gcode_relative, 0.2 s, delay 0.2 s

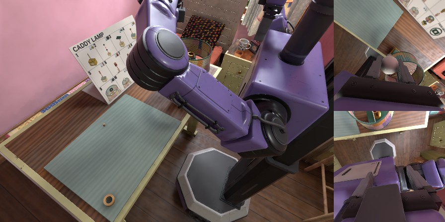R 147 -145 1166, 0 0 -100, 0 -100 0, 94. L 431 3 1108, 0 1 -100, 41 -91 -1, 43. Base. Camera 175 546 1436, 26 -58 -77, -89 -46 5

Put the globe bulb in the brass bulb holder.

T2 G91 G1 X-18.7 Y-33.8 Z-8.0 A0.1 B0.0 C2.3 S30.8
